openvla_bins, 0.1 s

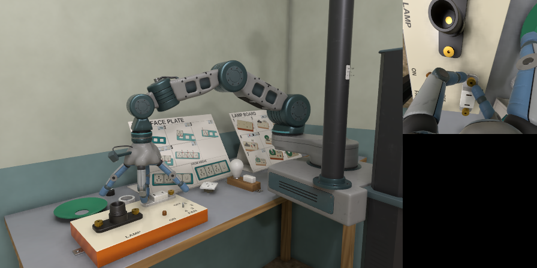R -167 179 824, 2 99 15, -8 -15 99, 21, tips 0 -22 157, 120 0 141, 0 18 157, -120 0 142. Base. Camera 374, -2 -99 -15

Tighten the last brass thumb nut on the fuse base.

128 128 128 128 128 128 46 128 128 128 128 128 128 128 128 128 128 128 128 128 128 128
